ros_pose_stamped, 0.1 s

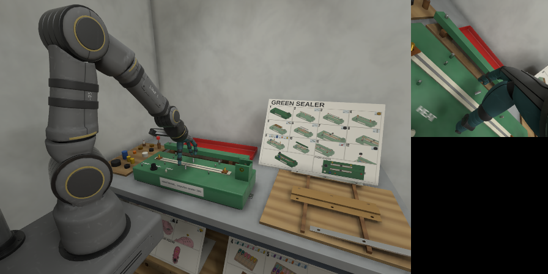R 448 -11 91, 0 -2 -100, 100 -3 0, 81, tips 13 -11 103, 20 86 105, 5 90 105. Base. Camera -162 -403 437, 84 43 -34, 44 -90 -3
pose: {position: {x: 0.4479, y: -0.0106, z: 0.0910}, orientation: {x: 0.717, y: 0.697, z: -0.006, w: 0.007}}
gripper: {position: 0.0806}
thumb: {thumb_x: 0.0128, thumb_y: -0.0105, thumb_z: 0.1031}
index: {index_x: 0.0195, index_y: 0.0856, index_z: 0.1054}
middle: {middle_x: 0.0054, middle_y: 0.0898, middle_z: 0.1051}
base: {forward: 0.0000, left: 0.0000, turn_left: 0.000}

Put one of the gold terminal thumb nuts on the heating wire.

pose: {position: {x: 0.4690, y: 0.0267, z: 0.0930}, orientation: {x: 0.693, y: 0.720, z: -0.006, w: 0.006}}
gripper: {position: 0.0600}
thumb: {thumb_x: 0.0129, thumb_y: 0.0062, thumb_z: 0.1043}
index: {index_x: 0.0200, index_y: 0.0761, index_z: 0.1056}
middle: {middle_x: 0.0054, middle_y: 0.0773, middle_z: 0.1051}
